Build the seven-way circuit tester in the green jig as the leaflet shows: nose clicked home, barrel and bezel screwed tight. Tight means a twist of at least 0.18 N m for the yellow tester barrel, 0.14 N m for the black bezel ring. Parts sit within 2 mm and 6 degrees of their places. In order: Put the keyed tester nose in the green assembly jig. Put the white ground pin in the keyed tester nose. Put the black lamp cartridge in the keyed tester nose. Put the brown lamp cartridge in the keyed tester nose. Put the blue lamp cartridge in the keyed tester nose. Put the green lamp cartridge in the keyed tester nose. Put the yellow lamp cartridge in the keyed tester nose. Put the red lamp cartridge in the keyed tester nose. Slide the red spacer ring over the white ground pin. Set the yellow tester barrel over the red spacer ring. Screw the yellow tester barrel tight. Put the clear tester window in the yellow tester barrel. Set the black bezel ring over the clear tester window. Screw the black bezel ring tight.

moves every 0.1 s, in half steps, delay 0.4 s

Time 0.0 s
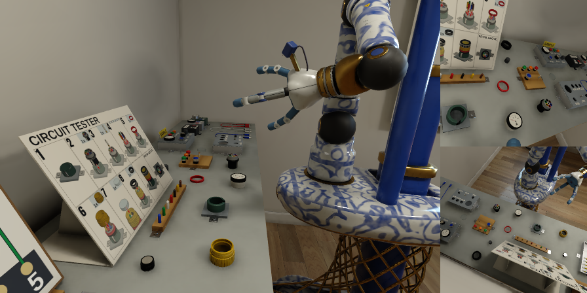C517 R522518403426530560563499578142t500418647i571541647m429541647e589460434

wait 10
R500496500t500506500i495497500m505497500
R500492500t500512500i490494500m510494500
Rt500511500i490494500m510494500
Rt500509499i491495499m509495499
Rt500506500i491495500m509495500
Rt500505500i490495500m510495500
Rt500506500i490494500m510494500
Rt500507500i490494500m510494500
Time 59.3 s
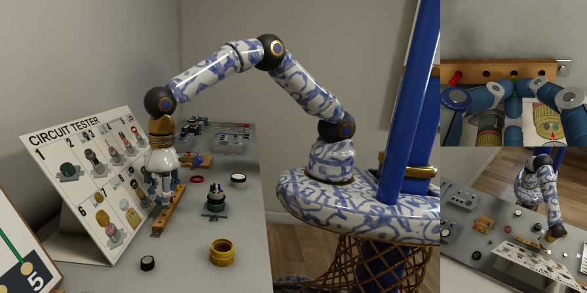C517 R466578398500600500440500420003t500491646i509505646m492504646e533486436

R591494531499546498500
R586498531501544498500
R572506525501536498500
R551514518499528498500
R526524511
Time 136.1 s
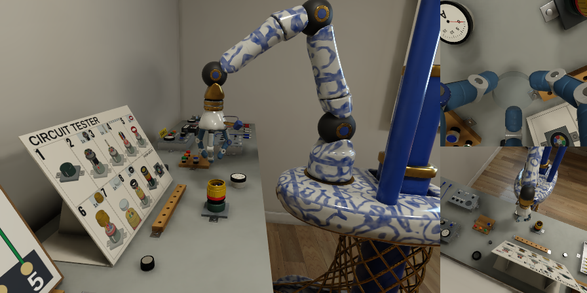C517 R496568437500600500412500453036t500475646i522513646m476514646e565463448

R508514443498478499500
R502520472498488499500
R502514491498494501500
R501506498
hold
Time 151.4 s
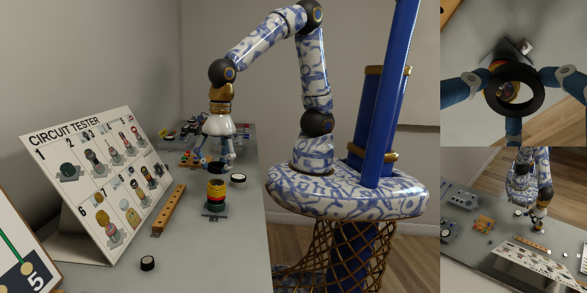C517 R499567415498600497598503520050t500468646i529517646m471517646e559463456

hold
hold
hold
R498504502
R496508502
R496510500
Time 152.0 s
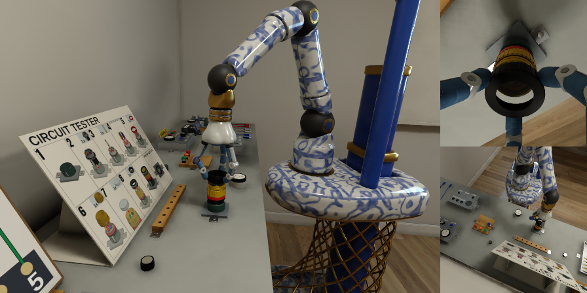C517 R499570411498600496597503523050t500468646i530517646m472517646e557464454

R498510500
R500510500
R502510500
R500498500
hold
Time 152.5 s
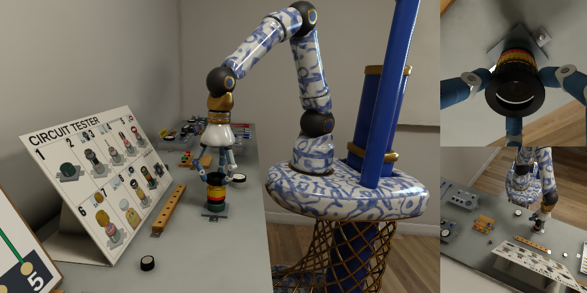C517 R498573411498600496597503523050t500468646i530517646m472517646e555465453

hold
hold
hold
hold
R502496500
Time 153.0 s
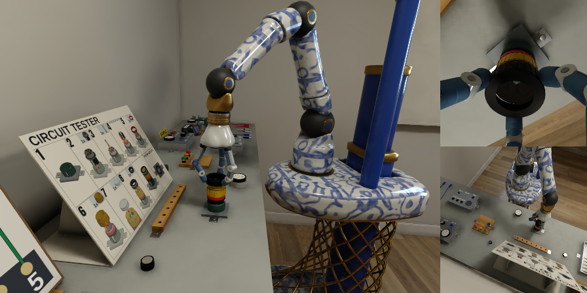C517 R498572411498600496597503523050t500468646i530517646m472517646e555465453

R502490500
R500488500
R500488502
hold
R500498500
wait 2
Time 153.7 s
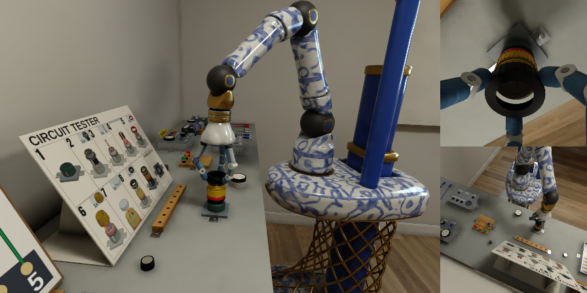C517 R498570411498600496597503523050t500468646i530517646m472517646e556464454

hold
R500502498i472487488m527486488
R500506498
R500510500
R500512500
R500510500
R500510500
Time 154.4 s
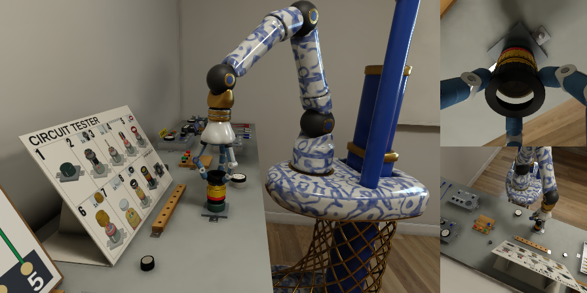C517 R498571411498600496597503523050t500469646i529518646m472517646e556464454

R500510500
R500510500
hold
R500500500
hold
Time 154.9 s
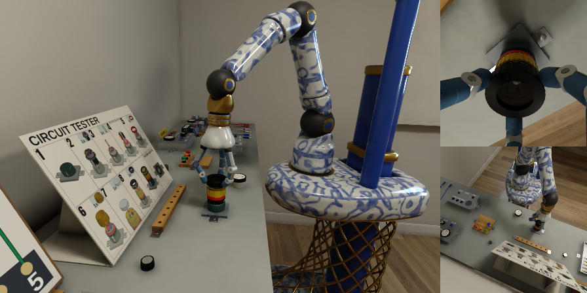C517 R498574411498600496597503523050t500469646i529518646m472517646e554465453

R500500500
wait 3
R500502500500546500500
R500502500500594500500
R502502500500612500500
R502502500500614500500
R502502500500614500500
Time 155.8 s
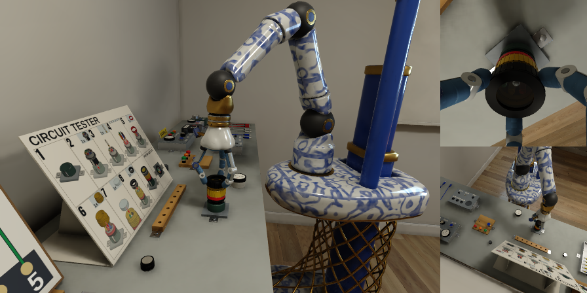C517 R498574411498600496600502509050t500469646i529518646m472517646e555465453

R502502500500614500500
R502504500500614500500
R502504498500614500500
R500502498500614500500e506504476
R500504498500612500500
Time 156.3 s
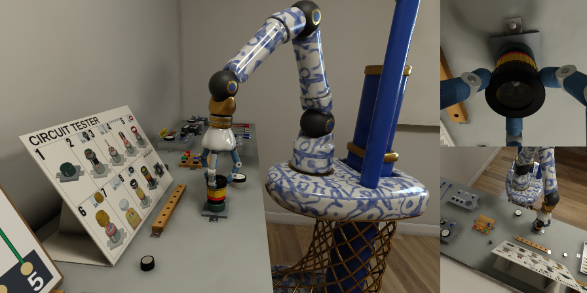C517 R498574411496600500556503417050t500469646i529518646m472517646e557465449

R500504498500612500500
R500502498498614500500
R500504498500614500500
R500504498500614498500
R500504498500614498500
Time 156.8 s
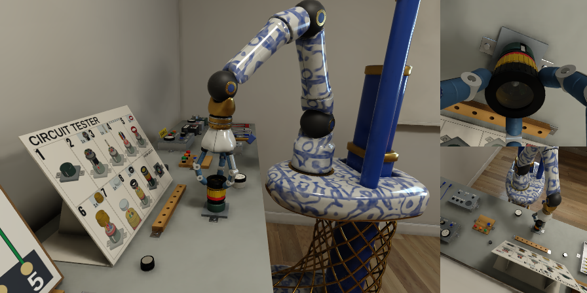C517 R499574411498600504444503417050t500469646i529518646m472517646e558466444

R500504498500614500500e506506478
R500504498500614500500
R500504498498612500500
R500504498498612500500
R500504498500614498500
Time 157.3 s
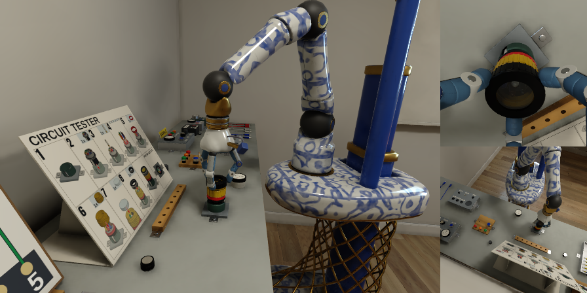C517 R499574411502600504400502500050t500469646i529518646m471517646e559467439

R500504500500614498500e510506478
R500504500500614500500t500519493m528487488
R500504500500614500500
R500504500498614498500
R500504500498614500500
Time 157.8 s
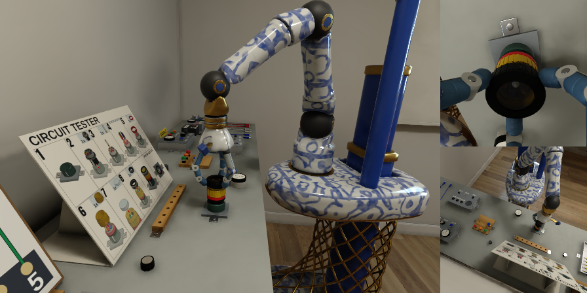C517 R499574411504600500462502592050t500469646i529518646m472517646e561468435

R500506500500612500500
R502506500500612498500e522510472
R502506500500608498500t500515495i478490492m521489491
R502506500500572500500t500505499i492496498m508496498
R502504500500532500500t500499500i500501500m499500500
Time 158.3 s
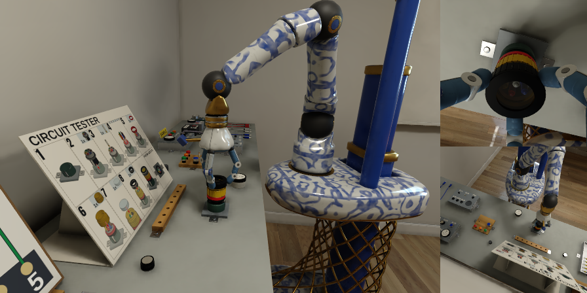C517 R498574411501600496554503584050t500469646i530518646m472518646e565469430

R502506500500512500500t500499500i501501500m499501500
Rt500499499i501501500m498501500
Rt500499500i501501500m498501500
Rt500497500i502502500m497502500
R500500500500492500500t500497500i502502500
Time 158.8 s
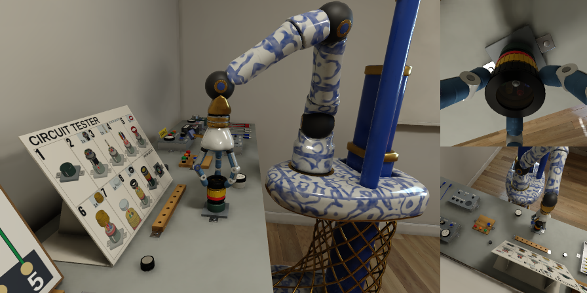C517 R498574411499600496591503542054t500466646i532518646m471518646e568471426

R500498500502452502500i501501500
R500498500502410504500t500498500m499500500
R500498500502390504500m499500500
R500498500504386504500t500498500m499500500
R500498500504388502500t500499501
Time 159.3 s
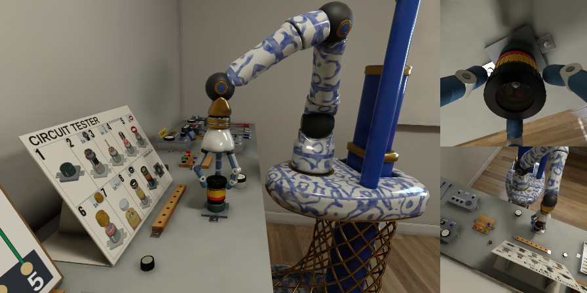C517 R498575411499600496583503556061t500463646i534520646m468520646e568470427

R500498500502388502500t500499501
R500498500502388502500m499500500
R500498502504388502500
R500500500502388500500
R500500500500388500500
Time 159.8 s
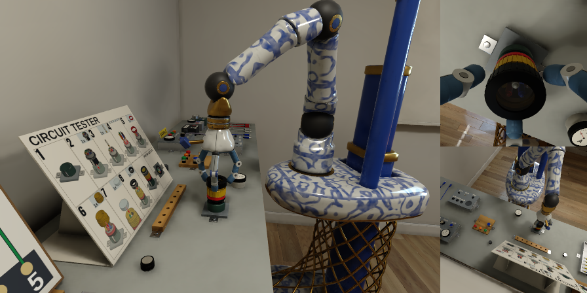C517 R498575411500600499480501598063t500461647i534520646m467520646e564468434

R500500500500388500500
R500500502500388500500
R500498500500388500500e494498510
R500498500500388500500
R500500500500386500500
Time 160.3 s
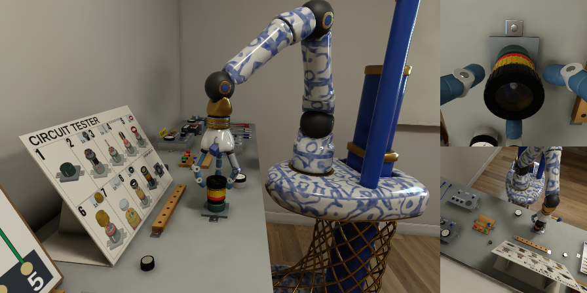C517 R499575411500600500408500539063t500461647i534520646m466520646e561467439

R500500502500386500500
R500500502500388500500
R500500500500388500500
R500500500502388502500
R500500500500388502500
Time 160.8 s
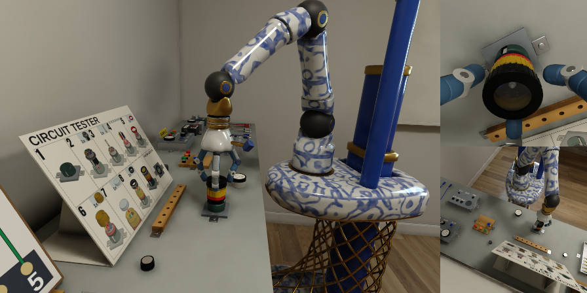C517 R499574411500600500423500437063t500461647i534520646m466520646e558466443

R500498500500388500500
R498498500502388500500
R500500500500388500500
R500500500500386500500
R500500500500386500500
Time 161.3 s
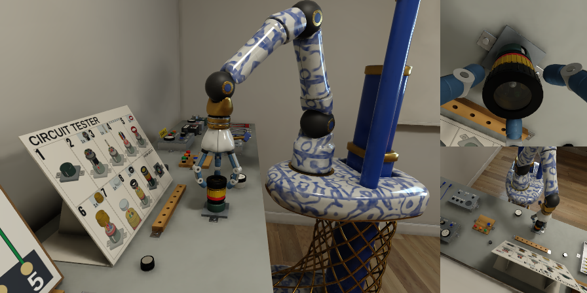C517 R499574411500600500519500402063t500461647i534520646m466520646e556466447

R500500500500388500500t500503500i498498501m502499501e496500506
R500500502500388502500t500505500i497497501m504497501
R502498500500396502500t500505500i496497500
R500498500502436500500t500505500i495497500m505497500
R500500500500478500500t500501500i495497500m505497500
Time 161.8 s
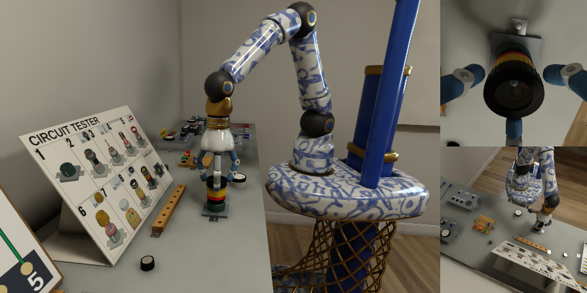C517 R498575411500600500596500471062t500461647i534520646m466520646e554466450

Rt500504499i495497499m506497498
R500500500500500500500t500512496i485491494m516491494
Rt500521492i476486489m525486488
R500500500500508500500t500523491i473484487m528484486
R500500500500548500500
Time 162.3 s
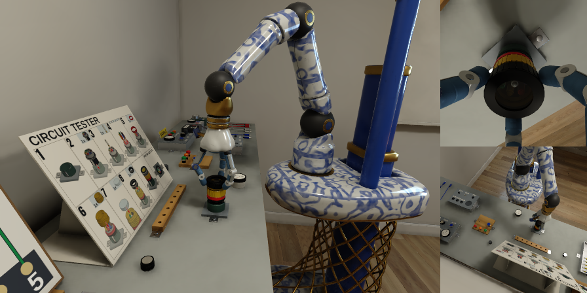C517 R499574411500600500598500521053t500465647i530517647m470517647e553466452

R500498500500590500500
R500498500500608500500
R500500500498610500500i472486487
R500500500498610500500
R502498500500612500500
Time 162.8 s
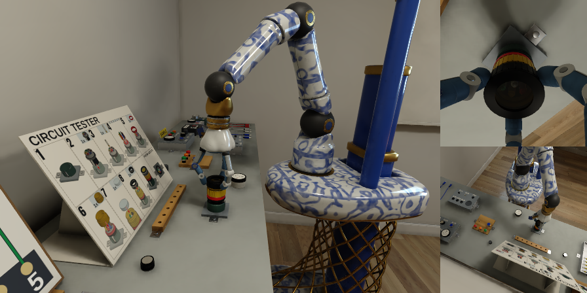C517 R498575411500600500599500486050t500467646i530516646m472517646e553466451

R502498500500612500500
R502500500498610500500
R500500500498610500500e512500484
R500498498500612500500
R502498498500612500500
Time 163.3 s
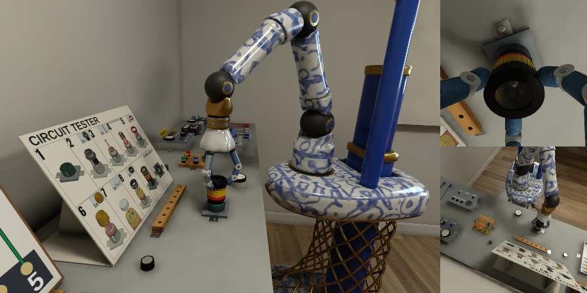C517 R498575411500600501535501406050t500467646i529516646m471516646e555466448

R500500498498610500500
R500500498498610500500
R500500498498612500500
R500500498500612500500
R500500498500610500500
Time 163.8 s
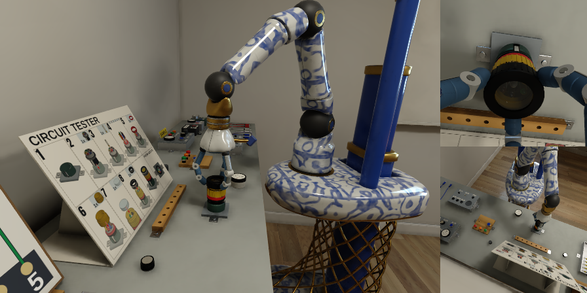C517 R498575411500600500435500424050t500467646i529516646m471516646e558466444

R500500498498610500500e512502480
R500500498498610500500
R500500498500612500500
R500500500500612500500
R500500498500610500500
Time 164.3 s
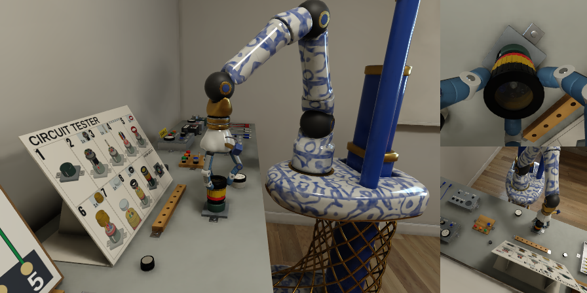C517 R499575411500600500402500520050t500468646i529517646m471516646e560466440

R500500498500610500500
R500500500500612500500
R500500500500612500500e516510472
R502500500500610500500
R502502500500610500500m528485487
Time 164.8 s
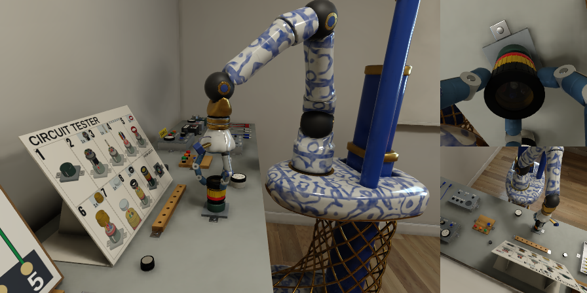C517 R498575411500600500470500595050t500468646i529517646m471516646e563468435

R502502500500610498500
R502502500500604498500t500516494i479489491m521489491
R502502500500570500500t500506499i492496498m507496498
R502502500500532500500t500499500i500501500m499500500
Rt500499500i500501500
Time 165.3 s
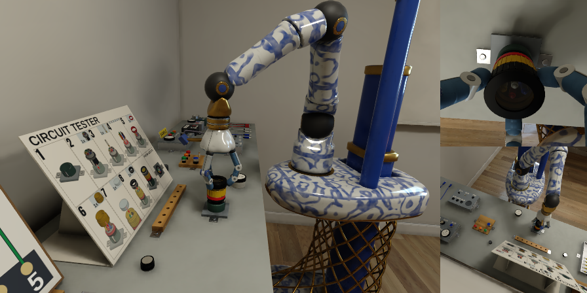C517 R498575411500600500569500573050t500468646i529516646m472517646e567470427

Rt500499500i501501500m498501500
Rt500498500i501501500m498501500
R500500500500500500500t500497500i502502500m496502500
Rt500497500i502503500
R500500500500492500500i501502500m498501500
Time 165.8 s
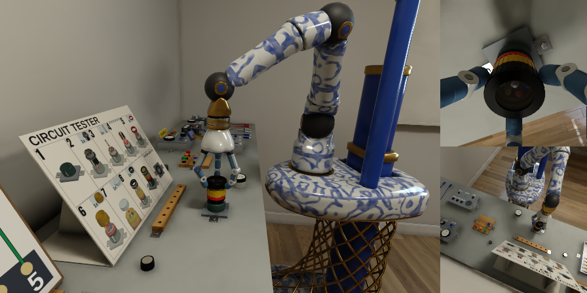C517 R498575411500600500589500546055t500465646i532517647m470518646e568472425

R500500500500452500500i501501500
R500498502500410500500t500499500m499500500
R500498502500390500500
R500498500500386500500t500499500
R500500500500388502500
R500500500500388502500
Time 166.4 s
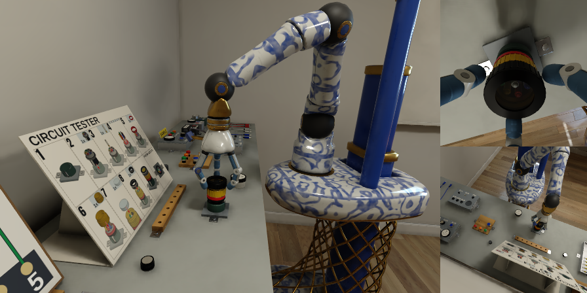C517 R499575411500600500575500567061t500462646i534520647m467520646e567470428

R500498500500388500500e490494518
R498498500500388500500
R500500500500388500500
R500500502500388500500
R500498502500388500500
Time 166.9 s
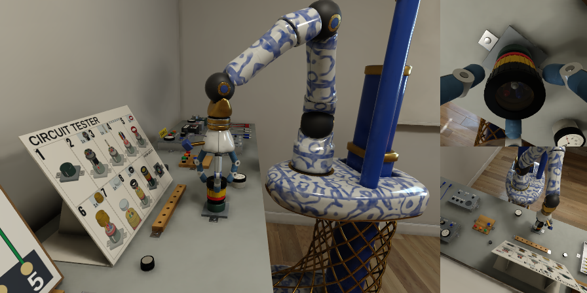C517 R499575411500600500466499594063t500461646i534520647m466519646e563468435

R500498500500386500500
R500500500500386500500
R500500500500388500500
R500500500500388500500
R500498500500388500500
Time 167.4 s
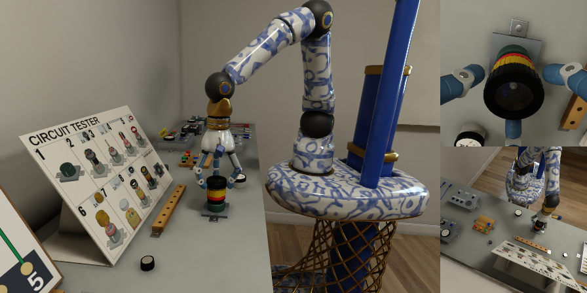C517 R499575411500600500403500525063t500461646i534520647m466519646e560466440

R500498500500388500500
R500500502502388500500
R500500500502388500500e496500506
R500500500500388500500
R500500500500386500500
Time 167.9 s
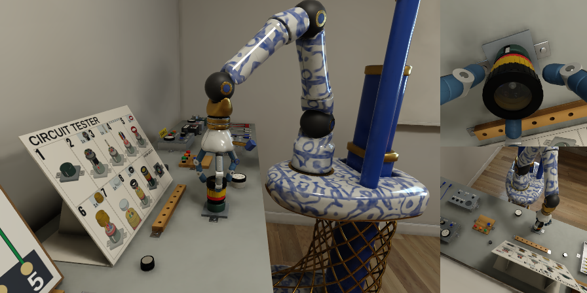C517 R499575411500600500433500426063t500461646i534520647m466519646e557466445

R498500502500386500500
R500500500500388500500
R500500500500388502500
R500498500500388502500
R500498500500388500500t500502500i498499500m502499500
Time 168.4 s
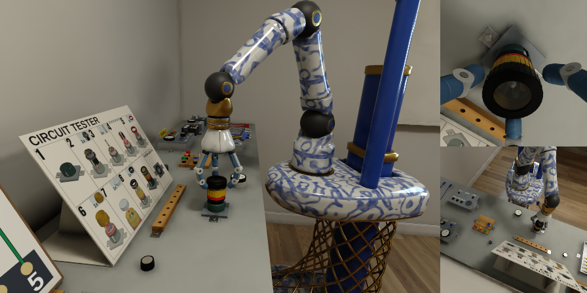C517 R499575411500600500534500406063t500461646i534520647m466519646e555466448

R500500500502388500500t500505500i496498500m504498500
R500500500502396500500m504498500
R500500502500436500500t500505500i496498500m504498500
R500500502500478500500t500504500i496497500m504498500
R500500500500496500500t500501500i499499500m501500500
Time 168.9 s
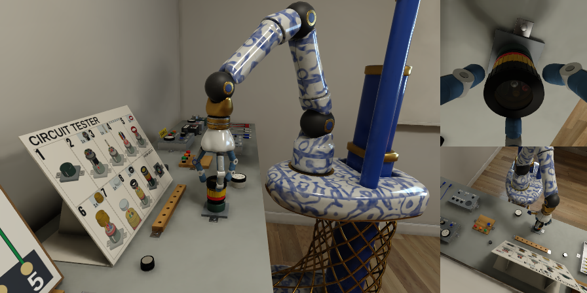C517 R498575411500600500599500486061t500462646i533519647m467519646e553466451

Rt500508498i490494497m511494497
R500500500500508500500t500517494i479488491m521488491
R502500500500548500500t500523491i473484486m528484486
R500500500498590500500i473485487m526484487e512498486
R500498500498608500500t500521492
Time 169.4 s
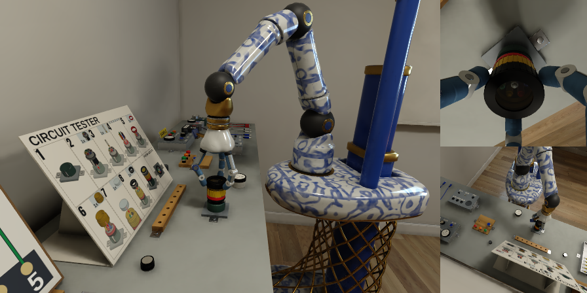C517 R498575411500600500597500526053t500466647i530518647m470517647e552466452

R502498500500612500500i474486488
R500498500500612500500
R500498498498612500500
R500498498498610500500
R500498498500610498500
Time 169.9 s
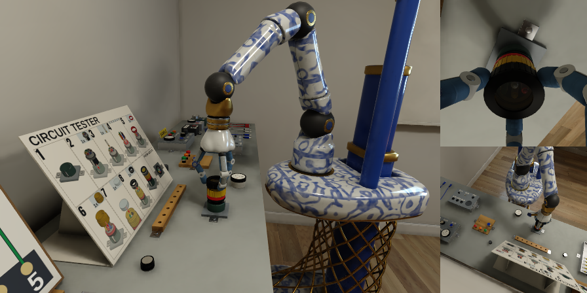C517 R498575411500600500586500450050t500467646i529516646m472517646e554466449

R500498498500612498500
R500498498498612500500
R500498498498612500500e514500484
R500500498500612500500
R500500498500610500500i474487488m525483488
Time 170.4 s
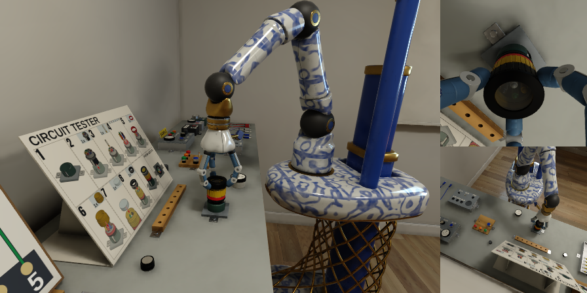C517 R498575411500600501508501400050t500467646i529516646m472517646e556466446

R500498500498610500500
R500500500498612500500
R500500500500612500500
R500500498500612500500
R500500500500612500500
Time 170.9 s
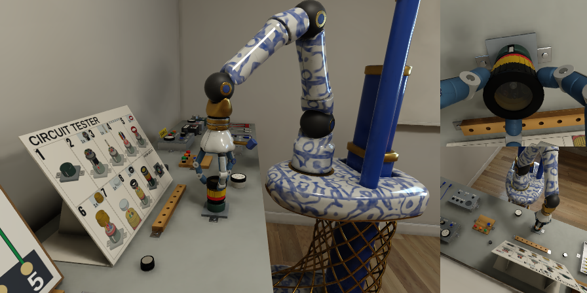C517 R499575411500600500417500445050t500467646i528516646m471517646e558466442

R500500500500610500500e514504480
R500500500500610500500
R502500500500612500500
R502500500500612500500
R502500500500610500500
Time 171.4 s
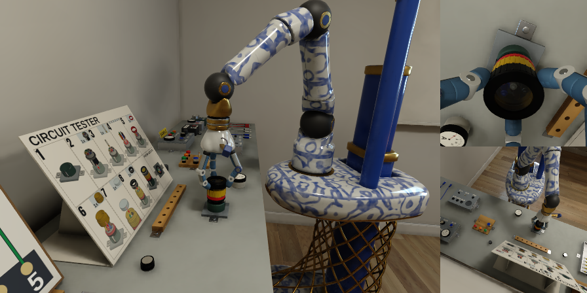C517 R498575411500600500412500547050t500467646i528517646m471516646e561467438

R502500500500610500500e516508472
R502500500500612500500
R502500498500612500500
R502500500500612500500
R502502498500604498500t500516494i480489492m519486491
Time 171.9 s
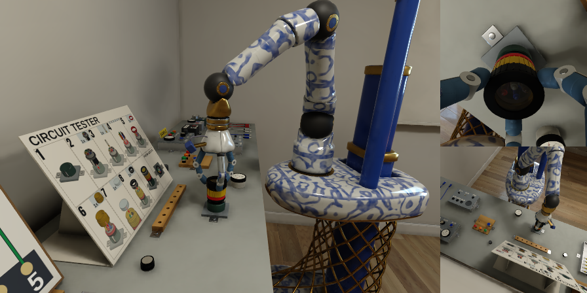C517 R498575411500600500498500600050t500467646i528517646m471517646e564469432

R502500498500568498500t500506498i493496498m507495498
R502500498500532500500t500499500i500501500m499500500
Rt500499500i501501500m499501500
Rt500499500m498501500
Rt500498500i501501500m498501500
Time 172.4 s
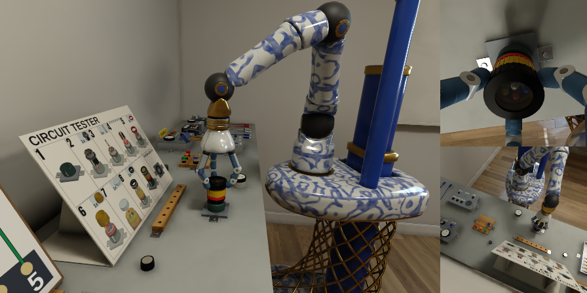C517 R498575411500600500584500555050t500467646i529517646m471517646e568472425

Rt500497500i502502500m497501500
Rt500497500
R500500500500484500500i501502500
R500500502500446500500
R500500502500414500500m499501500
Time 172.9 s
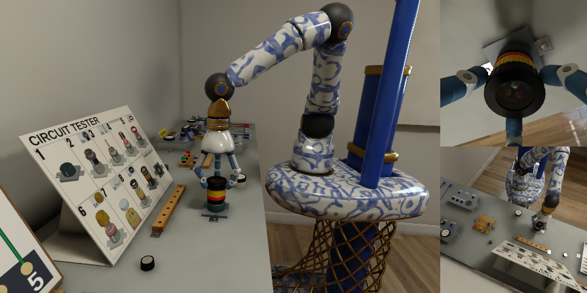C517 R498575411500600500588500548058t500463646i532518646m469519646e568472425

R500500500500402500500t500499500i501500500
R500498500500400500500
R500498500500400502500
R500498500500400502500
R500500502500400500500m499500500
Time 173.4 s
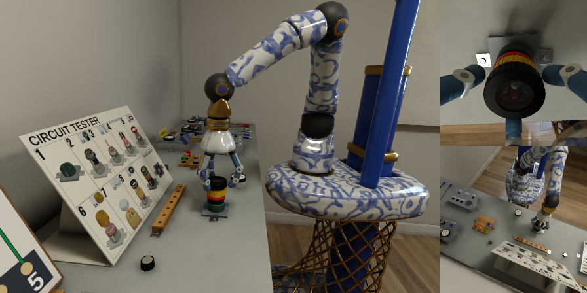C517 R499575411500600500540500592062t500461646i534520646m467520646e566470429

R498500502500400500500t500504500i497498500m503498500
R500498500500400500500
R500498500500418500500t500504500i496498500m504498500
R500500500500456500500t500504500i496498500m504498500
Rt500504500m499500500
